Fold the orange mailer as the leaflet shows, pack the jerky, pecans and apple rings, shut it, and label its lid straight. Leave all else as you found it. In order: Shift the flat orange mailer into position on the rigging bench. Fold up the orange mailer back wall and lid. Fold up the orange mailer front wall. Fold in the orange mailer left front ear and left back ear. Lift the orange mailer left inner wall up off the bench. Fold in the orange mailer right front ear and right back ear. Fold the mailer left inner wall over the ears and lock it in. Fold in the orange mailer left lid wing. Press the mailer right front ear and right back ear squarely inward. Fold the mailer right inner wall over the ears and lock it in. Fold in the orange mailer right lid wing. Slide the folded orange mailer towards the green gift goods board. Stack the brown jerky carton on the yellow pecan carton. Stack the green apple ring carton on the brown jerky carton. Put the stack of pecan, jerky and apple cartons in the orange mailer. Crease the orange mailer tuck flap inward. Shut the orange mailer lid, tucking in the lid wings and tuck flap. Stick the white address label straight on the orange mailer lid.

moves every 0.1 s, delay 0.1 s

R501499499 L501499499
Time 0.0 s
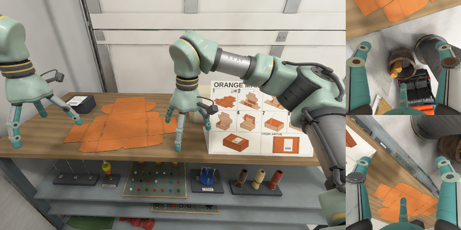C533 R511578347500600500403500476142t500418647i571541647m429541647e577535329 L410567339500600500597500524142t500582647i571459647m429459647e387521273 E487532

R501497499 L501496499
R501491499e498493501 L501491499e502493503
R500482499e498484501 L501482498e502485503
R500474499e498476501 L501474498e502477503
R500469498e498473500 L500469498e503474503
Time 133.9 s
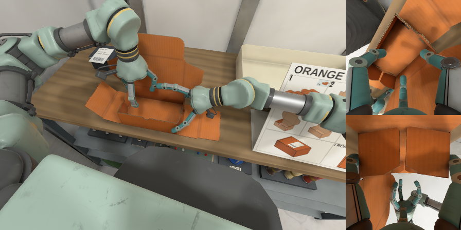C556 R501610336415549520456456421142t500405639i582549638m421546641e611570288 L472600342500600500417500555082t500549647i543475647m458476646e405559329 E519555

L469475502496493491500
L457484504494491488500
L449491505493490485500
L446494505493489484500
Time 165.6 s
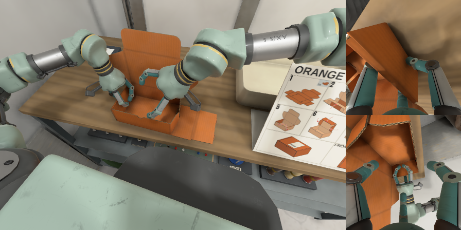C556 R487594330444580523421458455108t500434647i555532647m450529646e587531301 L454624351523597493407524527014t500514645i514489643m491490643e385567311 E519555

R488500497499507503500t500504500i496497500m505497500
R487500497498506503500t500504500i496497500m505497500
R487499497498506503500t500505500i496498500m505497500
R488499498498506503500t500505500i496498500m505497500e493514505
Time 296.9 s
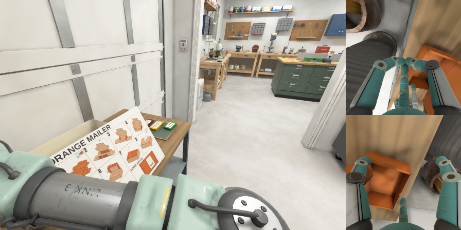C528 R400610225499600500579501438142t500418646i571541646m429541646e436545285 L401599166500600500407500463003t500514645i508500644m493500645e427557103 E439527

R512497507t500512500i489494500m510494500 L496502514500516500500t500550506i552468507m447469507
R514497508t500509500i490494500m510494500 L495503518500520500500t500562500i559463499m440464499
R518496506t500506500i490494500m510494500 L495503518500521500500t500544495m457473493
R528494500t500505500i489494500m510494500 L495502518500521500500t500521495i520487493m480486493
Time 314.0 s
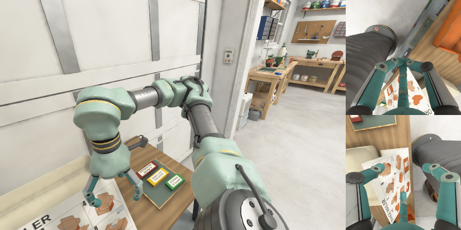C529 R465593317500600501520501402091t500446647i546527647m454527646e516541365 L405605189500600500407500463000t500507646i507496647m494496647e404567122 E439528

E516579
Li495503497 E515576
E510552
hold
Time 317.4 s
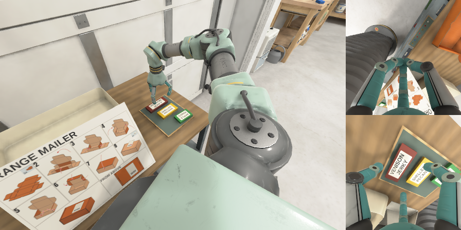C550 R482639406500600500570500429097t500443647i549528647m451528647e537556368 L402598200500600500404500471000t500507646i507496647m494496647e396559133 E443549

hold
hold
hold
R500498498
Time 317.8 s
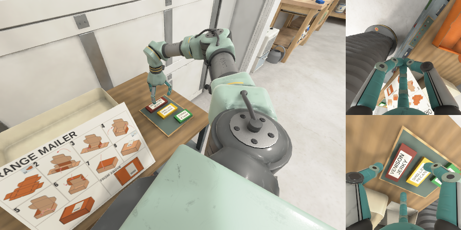C550 R482639406500600500570500429097t500443647i549528647m451528647e537556368 L402598200500600500404500471000t500507646i507496647m494496647e396559133 E443549

R500498498
hold
hold
hold
R499512498
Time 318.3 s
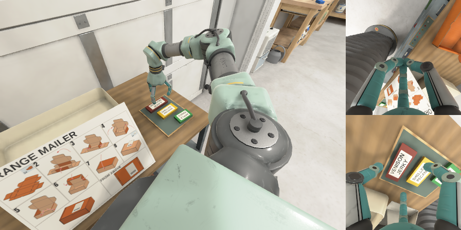C550 R482639406500600500570500429097t500443647i549528647m451528647e537556368 L402598200500600500404500471000t500507646i507496647m494496647e396559133 E443549

R499525497
R498534497
R499532498
R499525498
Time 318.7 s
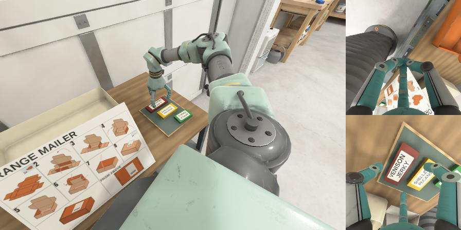C550 R481647405500600500570500429097t500443647i549528647m451528647e535560368 L402598200500600500404500471000t500507646i507496647m494496647e396559133 E443549

R500518498
R501513498
R501511498
R501506499500501500500
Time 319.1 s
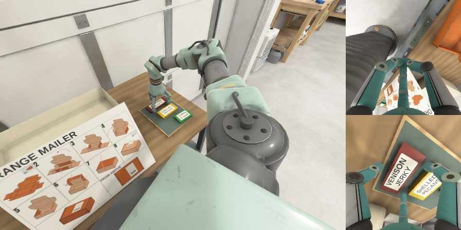C550 R481656405500600500570500429097t500443647i549528647m451528647e532564368 L402598200500600500404500471000t500507646i507496647m494496647e396559133 E443549

R500502499
hold
hold
hold
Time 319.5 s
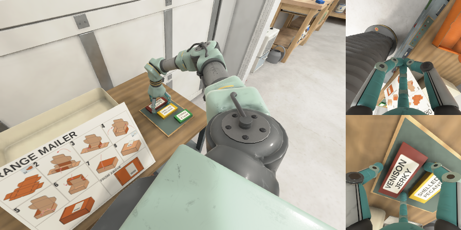C550 R481658405500600500570500428098t500443647i550529647m451528647e531566368 L402598200500600500404500471000t500507646i507496647m494496647e396559133 E443549

hold
hold
R502498499
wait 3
Rt500504500i496498500m504498500
Rt500512500i489494500m511494500
hold
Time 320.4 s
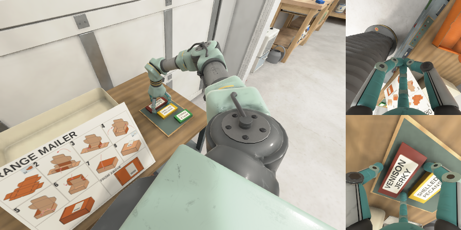C550 R481657405500600500570500428096t500444647i549528647m452528646e532566367 L402598200500600500404500471000t500507646i507496647m494496647e396559133 E443549

Rt500508500i490494500m510494500
Rt500511500i490494500m509494500
Rt500503499i496498499m504498499
Rt500506499i494496499m507496499
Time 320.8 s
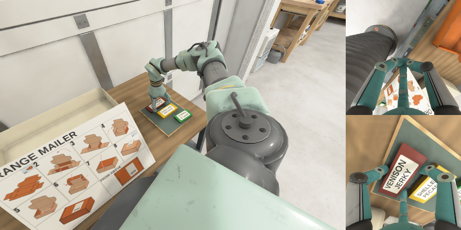C550 R481657405500600500570500428070t500456647i537521647m464521647e532566368 L402598200500600500404500471000t500507646i507496647m494496647e396559133 E443549

Rt500508498i491493498m510493498
R500497499t500509498
R500494499t500512498i491493498m509492498
R500489499t500513498i493493498m506492498
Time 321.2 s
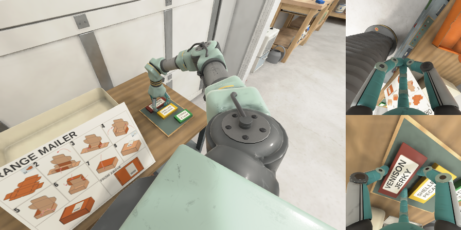C550 R481657405500600500569500428063t500457647i532520646m469520646e532566367 L402598200500600500404500471000t500507646i507496647m494496647e396559133 E443549

R501482499t500512498i494493498
R503479497i495492498m505492498
R509481492
R517488486
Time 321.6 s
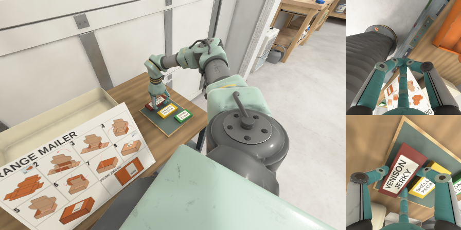C550 R481652404500600500570500428061t500457647i531520646m469520646e535562368 L402598200500600500404500471000t500507646i507496647m494496647e396559133 E443549

R523493481i496491498m504491498
R527497478
R528498476
R527500477500499500500
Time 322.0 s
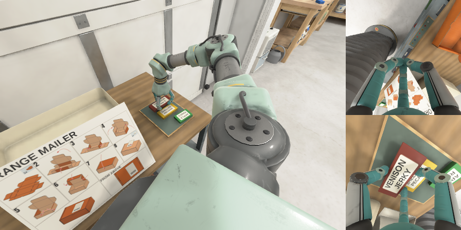C550 R488650399500600500570500428060t500457647i530519646m471519646e544560367 L402598200500600500404500471000t500507646i507496647m494496647e396559133 E443549

R520502483i499492499m501491499
R512505489i494495498m506494498
R505507495
R503508497
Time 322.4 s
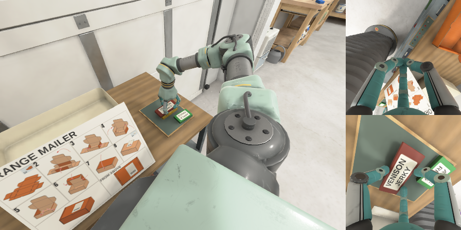C550 R496650393499600500570501429057t500457647i529518645m471518645e553559365 L402598200500600500404500471000t500507646i507496647m494496647e395559133 E443549

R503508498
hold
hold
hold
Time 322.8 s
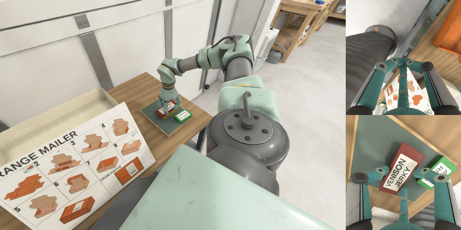C550 R496651393499600500570501429055t500457647i526518644m474518644e553560366 L402598200500600500404500471000t500507646i507496647m494496647e396559134 E443549

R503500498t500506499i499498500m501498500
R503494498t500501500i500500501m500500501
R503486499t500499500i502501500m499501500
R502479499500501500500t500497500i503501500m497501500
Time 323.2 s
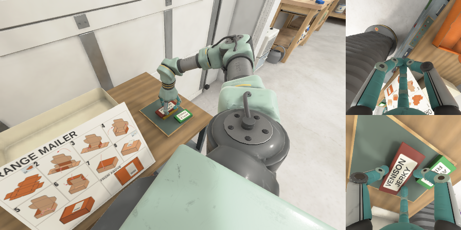C550 R497651392500600500570500429056t500456647i526518644m473518645e553559365 L402598200500600500404500471000t500507646i507496647m494496647e396559133 E443549

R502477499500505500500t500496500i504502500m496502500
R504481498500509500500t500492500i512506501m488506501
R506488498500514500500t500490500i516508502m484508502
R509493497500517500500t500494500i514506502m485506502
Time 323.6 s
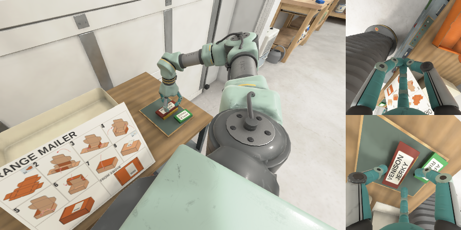C550 R497644392500600500566500425067t500451647i532521645m469521645e556557364 L402598200500600500404500471000t500507646i507496647m494496647e395559133 E443549

R510496497500519500500t500498500i509503501
R511497497500520500500
R510497497500520500500
R510497497500520500500
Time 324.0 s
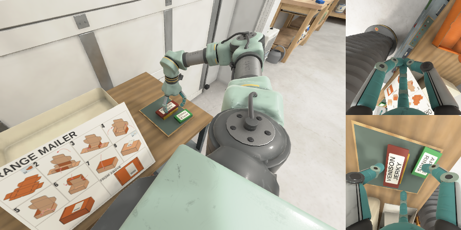C550 R501642391500600500547500412091t500445647i545526647m454527647e560557363 L402598200500600500404500471000t500507646i507496647m494496647e395559133 E443549

R511497497500521500500i501501500
R511496497500521500500m499500500
R510496497500520500500
R510496497500520500500
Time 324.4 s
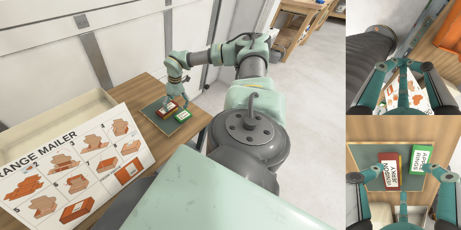C550 R504642391500600500521500402092t500445647i546527647m454527647e563557362 L402598200500600500404500471000t500507646i507496647m494496647e395559133 E443549

R510497497500520500500
R510497497500520500500
R510497497500520500500
R510497497500520500500
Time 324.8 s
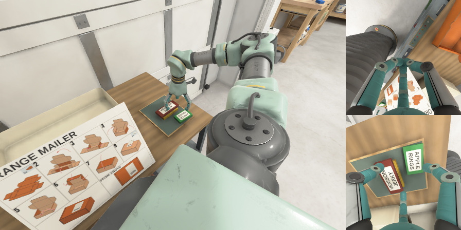C550 R508641390500600500495500400092t500445647i547527647m453527647e567556360 L402598200500600500404500471000t500507646i507496647m494496647e395559133 E443549

R510497497500520500500
R511497497500520500500
R511496497500520500500
R510496497500520500500
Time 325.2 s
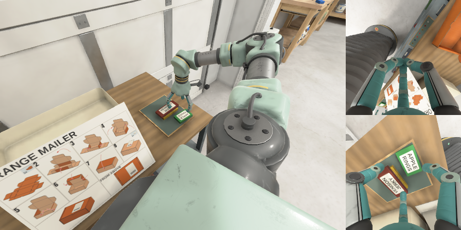C550 R512640389500600500469500405092t500445647i547527647m453527647e570556359 L402598200500600500404500471000t500507646i507496647m494496647e395559133 E443549

R510497497500520500500
R510497497500520500500
R510497497500520500500
R510497497500520500500
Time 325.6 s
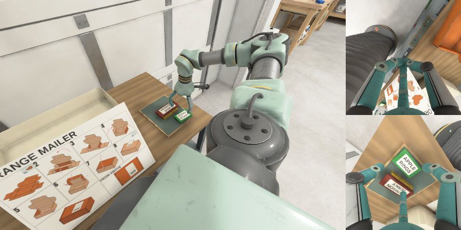C550 R515640389500600500446500416092t500445647i547527647m453527647e573555357 L402598200500600500404500471000t500507646i507496647m494496647e395559133 E443549

R511497497500520500500
R510496497500519500500
R507497498500513500500
hold
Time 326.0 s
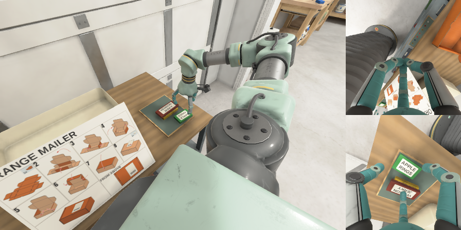C550 R519639388500600500426500433092t500445647i547527647m453527647e576554355 L402598200500600500404500471000t500507646i507496647m494496647e395559133 E443549

hold
hold
hold
hold
R498512498t500505500i496497500m504498500
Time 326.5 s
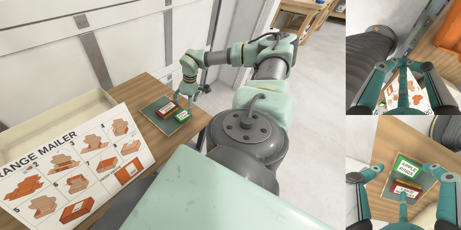C550 R520639388500600500422500437092t500445647i547527647m453527647e577554355 L402598200500600500404500471000t500507646i507496647m494496647e395559133 E443549

R496526497
R496533497i496497500
R497529497t500503500i495497500m505498500
R499523498t500513498i483491497m517491497
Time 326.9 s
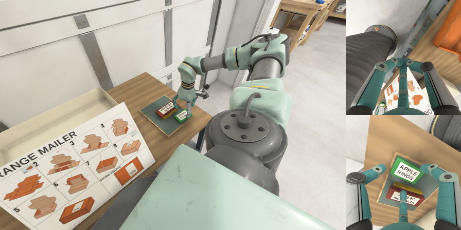C550 R518648388500600500423500437083t500450647i543524647m457525647e573556357 L402598200500600500404500471000t500507646i507496647m494496647e395559133 E443549

R500518498t500505499i494497499m506497499
R501515499t500498500i504502500m496502500
R501514499
R500509499
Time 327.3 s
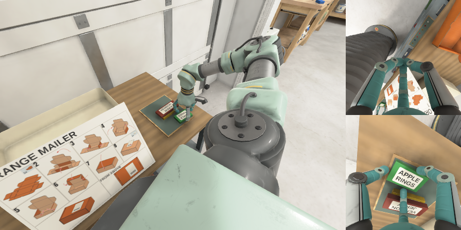C550 R518656387500600500422500437072t500454646i537522646m462522646e570558358 L402598200500600500404500471000t500507646i507496647m494496647e395559133 E443549

Rm498501500
hold
Rm499500500
R501499499
Rt500504500i496498500m503498500
Rt500512500i490494500m510494500
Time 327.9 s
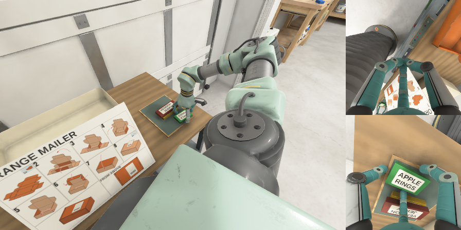C550 R518658387500600500423500437079t500452646i541524646m459524646e569558359 L402598200500600500404500471000t500507646i507496647m494496647e395559133 E443549

Rt500512500i490494500m510494500
Rt500512500i490494500m510494500
Rt500501500i499499500m502499500
Rt500503498i495497498m506496498
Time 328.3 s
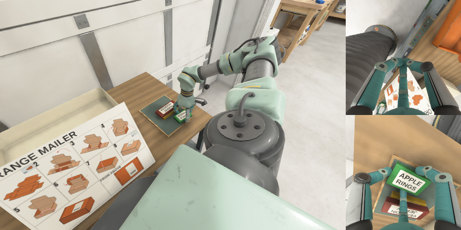C550 R518657387500600500423500437060t500464647i533519647m466520647e569558359 L402598200500600500404500471000t500507646i507496647m494496647e395559133 E443549

Rt500506498i490495497m511494497
Rt500507498i489495497m511494497
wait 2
R500498499
R500496499
R500492499
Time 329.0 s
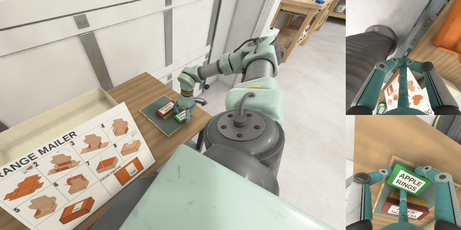C550 R518657387500600500423500437059t500464646i533518646m466519646e569558359 L402598200500600500404500471000t500507646i507496647m494496647e395559133 E443549

R500485499
R501479499
R500475499
R499474499
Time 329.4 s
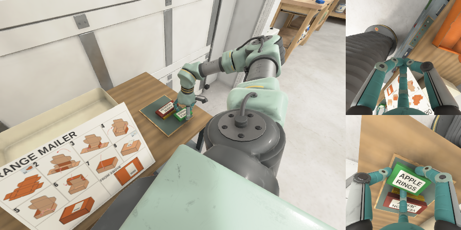C550 R518652387500600500423500437059t500464646i533518646m466519646e571557358 L402598200500600500404500471000t500507646i507496647m494496647e395559133 E443549

R495478501500499500500
R489483503
R480490508500497500500
R472496511500496500500
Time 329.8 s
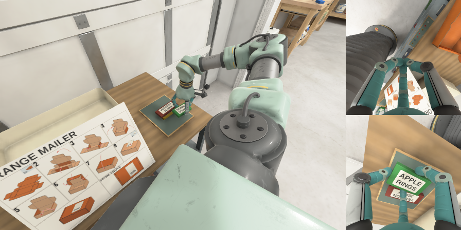C550 R515645388500600500423500436059t500464646i533518646m466519646e572556358 L402598200500600500404500471000t500507646i507496647m494496647e395559133 E443549

R468499513500496499500
R466500513501496500500
R467499513501496500500
R469499512501496500500e468503511
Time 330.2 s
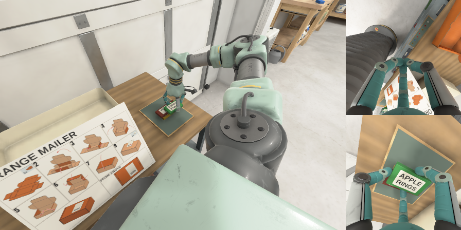C550 R504645393500600500427500432059t500464646i533518646m466519646e562558362 L402598200500600500404500471000t500507646i507496647m494496647e395559133 E443549

R480499508i489497497m511496497
R491498503
hold
hold
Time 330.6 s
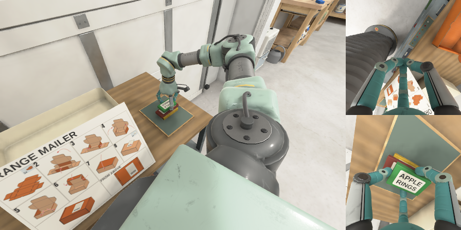C550 R497645396501600500429501430059t500464646i532519646m466519646e554559365 L402598200500600500404500471000t500507646i507496647m494496647e396559133 E443549

hold
R501502499
R502506499
R502508499
